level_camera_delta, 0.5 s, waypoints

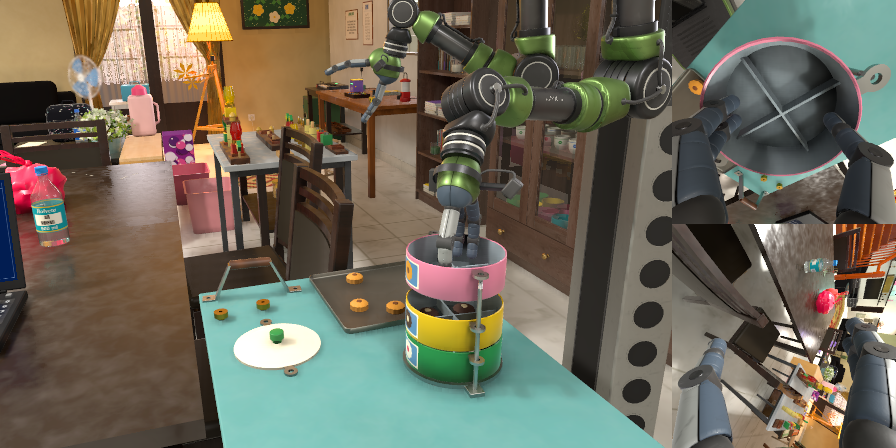R 28 142 1486, -79 59 15, -58 -80 11, 126, tips 0 -75 146, 12 74 147, -12 74 147. L 166 317 780, -1 100 -1, -44 -1 -90, 92, tips 0 54 147, 12 -55 148, -12 -56 147. Base. Camera 1288, -1 31 95, 100 3 0

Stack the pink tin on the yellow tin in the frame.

R500500500500500500500i500500500m500500500 L499527499500500500533t500537487i500466486m500467487 B500500500
